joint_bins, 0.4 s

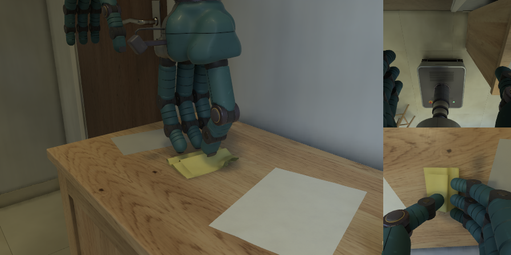R joints 20 47 -14 95 -18 28 -96, 630 -525 45, 1 -3 -100, 12 99 -3, 12, tips 0 -21 232, 37 19 234, 0 19 234, -37 19 234. L joints -34 52 -18 99 -8 39 119, 650 -60 186, 0 0 -100, 0 -100 0, 202, tips 0 120 232, 37 -117 234, 0 -117 234, -37 -117 234. Torso joints 190. Camera 252 -995 279, 57 75 -34, 80 -61 -2

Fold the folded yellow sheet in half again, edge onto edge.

130 134 129 125 127 124 129 16 128 128 128 128 128 128 128 128 128 128 128 128 128 128 128 128 128 128 128 255 128 128 128 128 128 128 128 128 128 128 128 128 128
